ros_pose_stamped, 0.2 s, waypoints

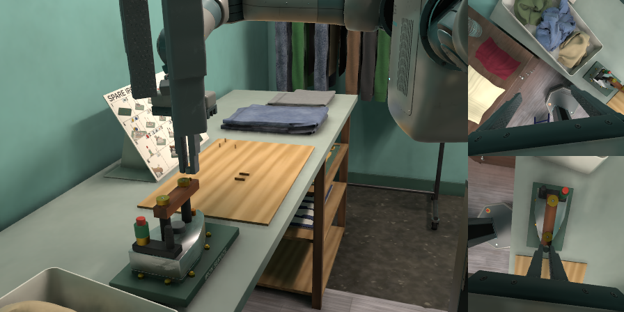R 544 -50 190, 0 0 -100, 96 -27 0, 15. L 443 480 470, 0 0 -100, 50 -86 0, 128. Base. Camera 338 871 565, 11 -93 -35, -99 -10 -4
right_pose: {position: {x: 0.5442, y: -0.0498, z: 0.1904}, orientation: {x: 0.797, y: 0.604, z: -0.002, w: 0.000}}
right_gripper: {position: 0.0147}
left_pose: {position: {x: 0.4434, y: 0.4802, z: 0.4701}, orientation: {x: 0.966, y: 0.260, z: 0.000, w: 0.001}}
left_gripper: {position: 0.1280}
base: {forward: 0.0000, left: 0.0000, turn_left: 0.000}

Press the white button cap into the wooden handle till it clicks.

right_pose: {position: {x: 0.5444, y: -0.0492, z: 0.1825}, orientation: {x: 0.797, y: 0.604, z: 0.003, w: -0.003}}
right_gripper: {position: 0.0002}
left_pose: {position: {x: 0.4434, y: 0.4802, z: 0.4702}, orientation: {x: 0.966, y: 0.260, z: -0.001, w: 0.001}}
